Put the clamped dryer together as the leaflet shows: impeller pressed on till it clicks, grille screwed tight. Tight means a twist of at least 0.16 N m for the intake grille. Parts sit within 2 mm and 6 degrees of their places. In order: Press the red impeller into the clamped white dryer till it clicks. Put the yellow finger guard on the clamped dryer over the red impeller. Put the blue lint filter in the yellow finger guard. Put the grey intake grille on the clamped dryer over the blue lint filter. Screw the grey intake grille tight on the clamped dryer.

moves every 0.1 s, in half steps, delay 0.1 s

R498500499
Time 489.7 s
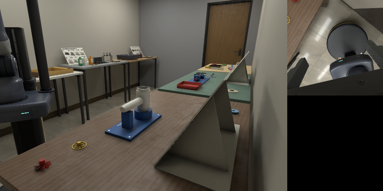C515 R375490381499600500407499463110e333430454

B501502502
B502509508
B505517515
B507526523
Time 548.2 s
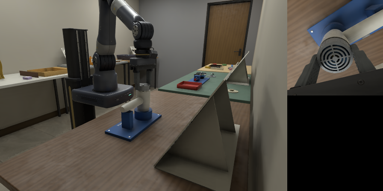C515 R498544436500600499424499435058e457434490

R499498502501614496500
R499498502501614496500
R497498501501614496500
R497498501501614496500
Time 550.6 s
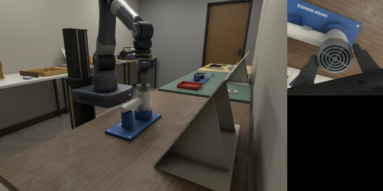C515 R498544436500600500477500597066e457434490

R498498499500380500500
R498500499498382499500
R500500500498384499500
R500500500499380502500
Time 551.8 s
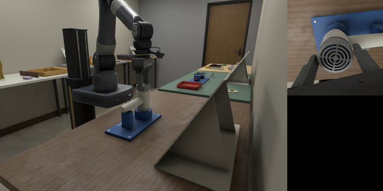C515 R498544436501600500479500402066e457434490

R499500502500384500500
R497498501500388500500
R498498499500402500500
R500498500498442499500
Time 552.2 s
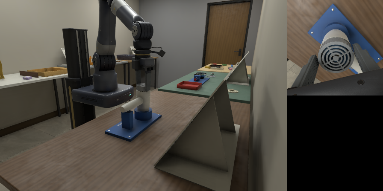C515 R498544436500600500561500421066e457434490

R500500500498480499500
hold
hold
hold
R500500500500500500483
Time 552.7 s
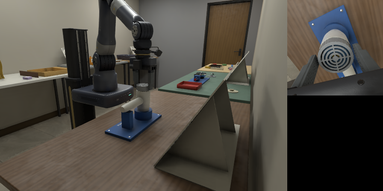C515 R498544436500600500580500440066e457434490

hold
hold
R497498501
R497498501500508500500
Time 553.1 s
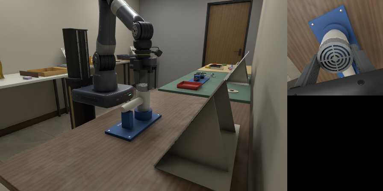C515 R498544436500600500580500440058e457434490

R497498501502542501500
R497498501502580501500
R497498501502604501500
R497498501502616501500
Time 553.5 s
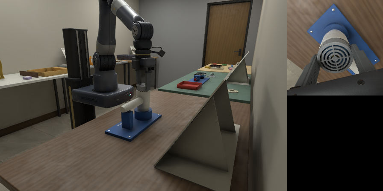C515 R498544436500600500548500413058e457434490

R497498501503616499500
R497500501503620499500
R497500501503620499500
R497498503503618499500
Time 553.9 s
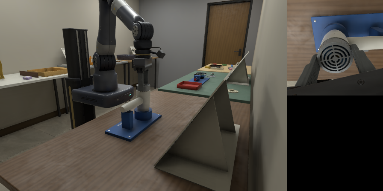C515 R498544436500600499463499407058e457434490

R497498503503620499500
R497498503503618497500
R497498503503618497500
R497500503503616497500
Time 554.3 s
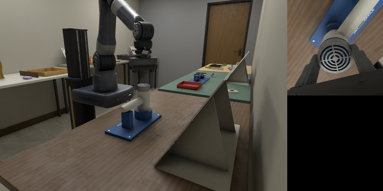C515 R498544436499600499404499471058e457434490

R499500504503618497500
R499500502501620496500
R499500502501620498500
R499500502501616498500
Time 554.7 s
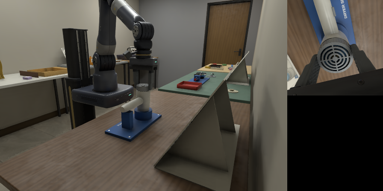C515 R498544436499600500418499557058e457435490

R499500502501616498500
R499500502501616498500
R499500502501606498500
R499500502501588498500
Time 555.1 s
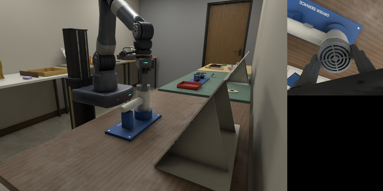C515 R498544436499600500489500599058e457435490

R499500502501568498500
R499500502500550500500
R499500502500534500500
R499498502500522500500
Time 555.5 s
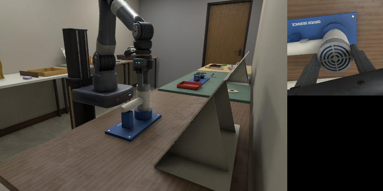C515 R498544436500600500534500594058e457435490

R499498502500512500500
hold
hold
R499498502500504500518
hold
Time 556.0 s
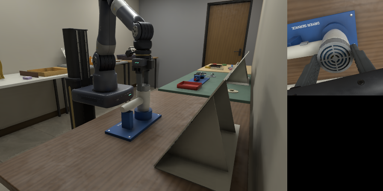C515 R498544436500600500540500592058e457435490

hold
R498500499
hold
hold
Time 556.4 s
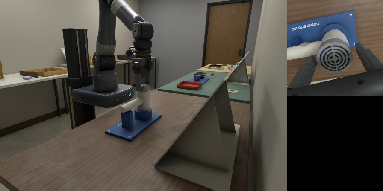C515 R498544436500600500542500591076e457435490

R500490500
R500474500
R497460501
R496452505
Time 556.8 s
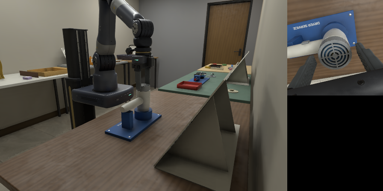C515 R498541436500600500542500591076e456434491

R493442508
R488430515
R483428521
R481438527
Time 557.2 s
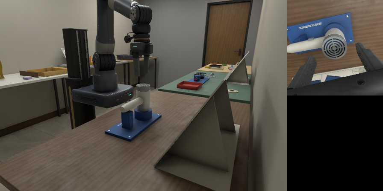C515 R496527439500600500542500591076e451432498

R482458525
R482478523
R485494516
R493500508
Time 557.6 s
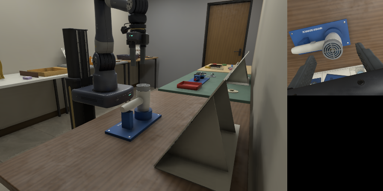C515 R492519444500600500542500591076e445430506

hold
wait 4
R499500497
hold
hold
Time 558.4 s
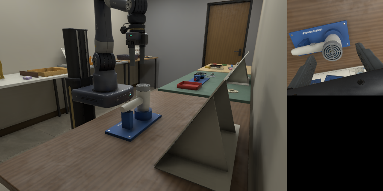C515 R492520444500600500542500591076e444430507

hold
hold
hold
hold
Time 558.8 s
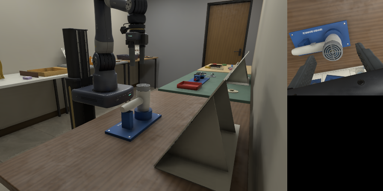C515 R492520444500600500542500591076e444430507

hold
hold
hold
hold
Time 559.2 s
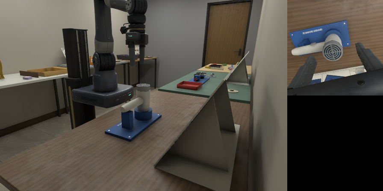C515 R492520444500600500542500591076e444430507

done
